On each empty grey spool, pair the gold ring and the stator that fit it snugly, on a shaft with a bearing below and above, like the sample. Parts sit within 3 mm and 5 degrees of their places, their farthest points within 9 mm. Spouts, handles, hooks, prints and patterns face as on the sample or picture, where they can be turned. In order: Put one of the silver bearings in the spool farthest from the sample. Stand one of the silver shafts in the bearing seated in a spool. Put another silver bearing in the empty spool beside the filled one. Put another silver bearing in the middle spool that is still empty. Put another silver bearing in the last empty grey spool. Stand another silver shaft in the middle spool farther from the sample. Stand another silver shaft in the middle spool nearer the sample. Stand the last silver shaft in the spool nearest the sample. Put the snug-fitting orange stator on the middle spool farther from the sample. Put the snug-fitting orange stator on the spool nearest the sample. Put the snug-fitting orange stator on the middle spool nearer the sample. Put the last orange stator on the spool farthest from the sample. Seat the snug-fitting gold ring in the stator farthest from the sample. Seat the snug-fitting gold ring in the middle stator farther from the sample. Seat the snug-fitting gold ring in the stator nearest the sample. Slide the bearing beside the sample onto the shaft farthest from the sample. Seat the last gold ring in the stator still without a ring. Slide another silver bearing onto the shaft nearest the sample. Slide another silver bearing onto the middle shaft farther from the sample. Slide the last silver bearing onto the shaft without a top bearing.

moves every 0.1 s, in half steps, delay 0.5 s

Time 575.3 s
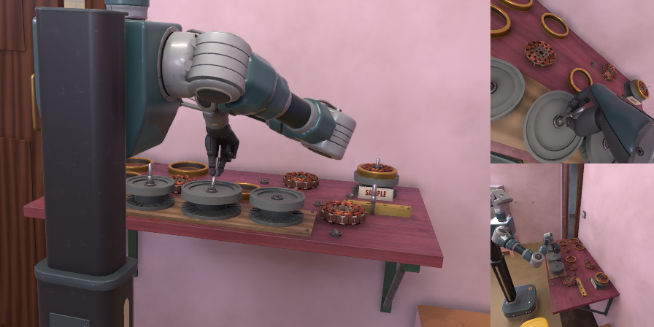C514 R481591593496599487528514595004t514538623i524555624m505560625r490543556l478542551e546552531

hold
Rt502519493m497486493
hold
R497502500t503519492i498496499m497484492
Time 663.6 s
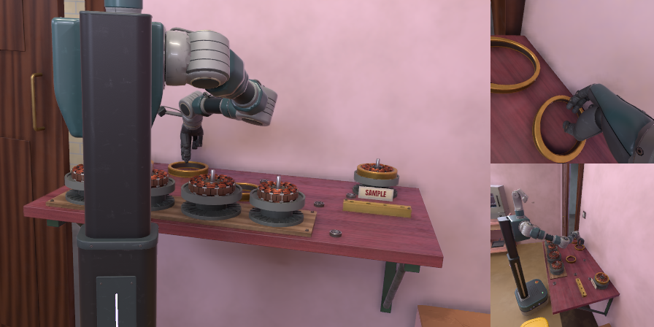C514 R453606691499600500485500599024t515528624i523567625m506566625r490540566l479539559e514549603

R499532494
R498528499
R499516496
R501506487
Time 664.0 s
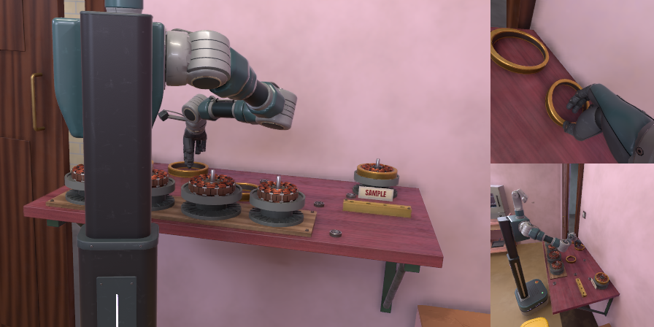C514 R456608679499600500485500599024t515528624i523567625m506566625r490540566l479539559e522549598

R500502477
R504498474
R503498472
R503498472
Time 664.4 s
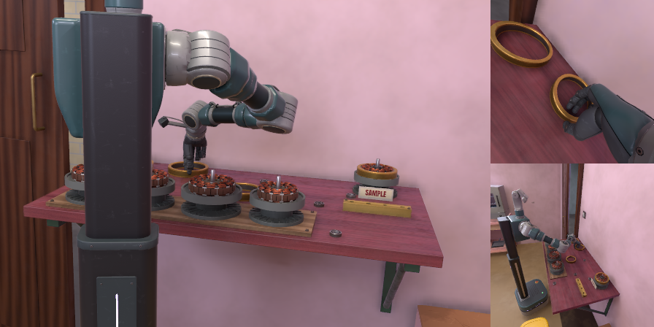C514 R456613678499600500485500599024t515528624i523567625m506566625r490540566l479539559e521551598

R501498471
R501500473i500498499
R501496473
R501476481m501498499
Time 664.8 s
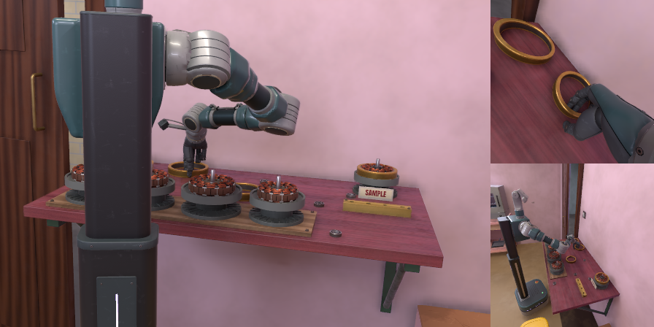C514 R457614674499600500485500599025t515528624i524568626m506568626r490540566l479539559e524552595

R499456496i500498500e508478506
R493462531i500498500m500497500e487480522
R489482561i500500501m500500501e463490534
R485494578i500501500e450496538
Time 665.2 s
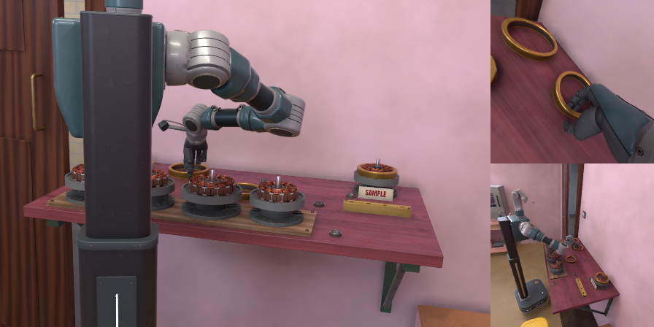C514 R457614669499600500485500599025t515527624i524568625m506568626r490540566l479539559e527552593

R485494580m500501500e445496537
R487494578e443494535
R486494576
R486494576
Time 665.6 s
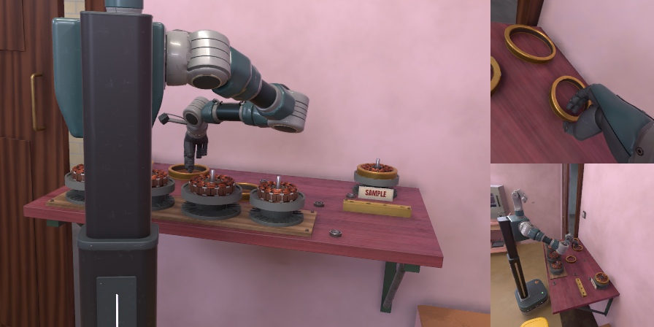C514 R457608672499600500485500599023t515527624i524565625m507566625r490540566l479539559e525549596

R487494571
R491496544
hold
R501498498
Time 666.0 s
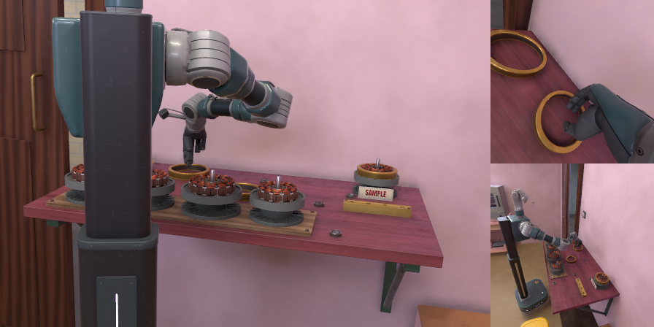C514 R455607689499600499485501599024t515527624i524567625m507566625r490540566l479539559e513548604

hold
hold
hold
R500518500
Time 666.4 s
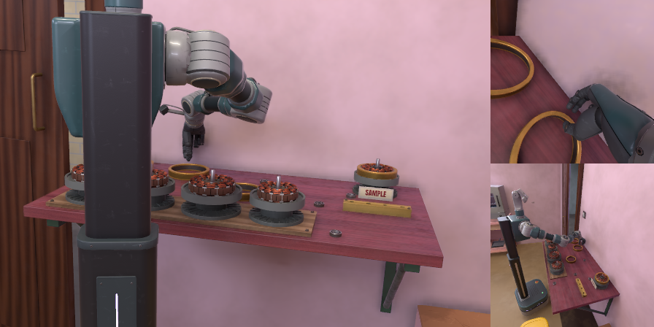C514 R452606701499600499485501599024t515527624i524567625m507566625r490540566l479539559e504546608

R502538501502502500500
R502544500
R500532498t500503500i500498500m500497500
R500518498t500505500i500496500m500495500
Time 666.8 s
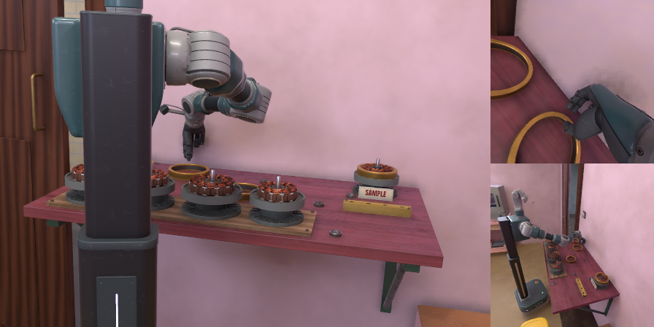C514 R453606701499600500485500599024t515527624i524567625m507566625r490540566l479539559e504547608

R499510496i500496500m500495500
Rt500504500i500496500m500495500
Rt500504500i500496500m500495500
Rt500504500i500496500m500495500
